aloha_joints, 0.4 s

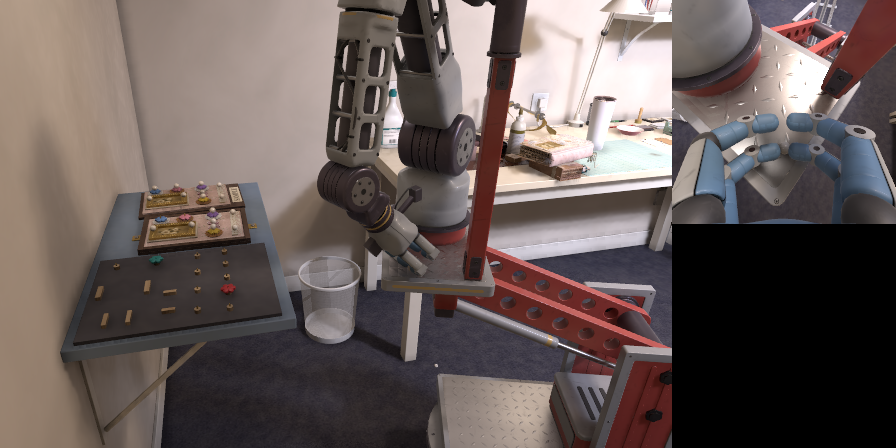R joints -60 24 145 18 51 -85, 318 175 896, -51 -41 -75, -63 77 0, 7, tips 18 -12 129, 18 10 130, -18 12 130, -18 -12 131. Torso joints 398. Base. Camera 387 1019 1382, 9 -89 -44, -99 -11 0
[-1.051, 0.427, 2.527, 0.311, 0.894, -1.491, 0.05, 0.018, -0.012, 0.129, 0.018, 0.010, 0.130, -0.018, 0.012, 0.130, -0.018, -0.012, 0.131, 0.398, 0.000, 0.000, 0.000]

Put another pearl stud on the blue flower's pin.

[-0.959, 0.368, 2.519, 0.278, 0.930, -1.425, 0.05, 0.018, -0.013, 0.130, 0.018, 0.011, 0.129, -0.018, 0.010, 0.129, -0.018, -0.010, 0.129, 0.398, 0.000, 0.000, 0.000]
